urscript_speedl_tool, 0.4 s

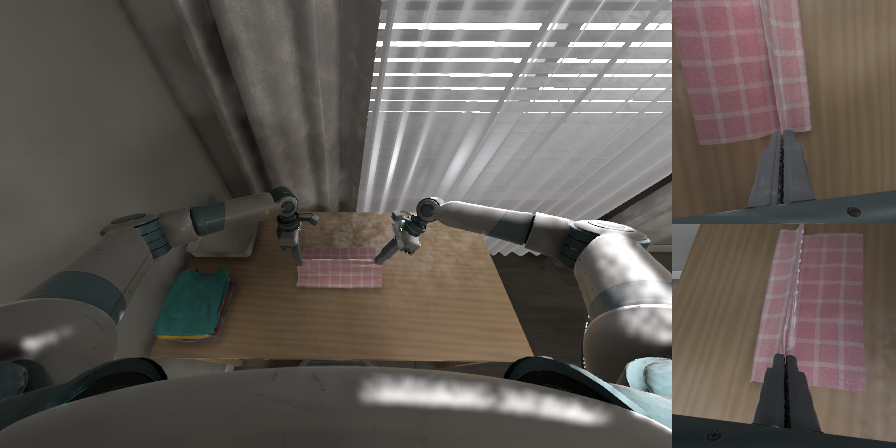R 155 736 361, -50 83 -24, 0 27 96, 2. L -134 742 360, 7 96 -28, 0 -28 -96, 2. Base. Head 0 54. Camera 1591, 0 82 58, 100 0 0

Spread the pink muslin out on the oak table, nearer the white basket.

speedl(in_tool([-0.001, 0.001, 0.000, 0.00, 0.00, 0.00]), a=5) # right
rq_move(252) # right
speedl(in_tool([-0.001, -0.007, 0.003, 0.00, 0.00, 0.00]), a=5) # left
rq_move(255) # left
set_base([0.000, 0.000, 0.000])
set_head([0.00, 0.00])
